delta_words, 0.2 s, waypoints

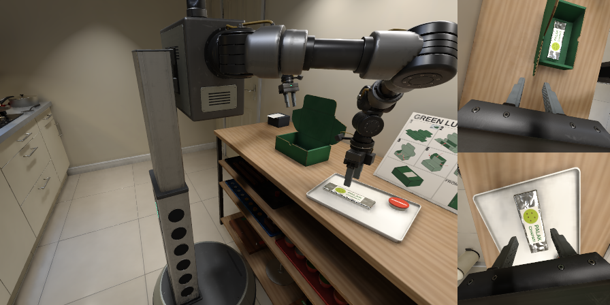R 440 419 668, 0 100 0, 76 0 65, 66. L 359 279 1258, 16 93 -34, -90 0 -43, 36. Base. Camera 499, -1 42 91, 100 1 0

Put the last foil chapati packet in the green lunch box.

R left 1 down 41 near 1 ccw 1 L right 0 close 1 B500500500
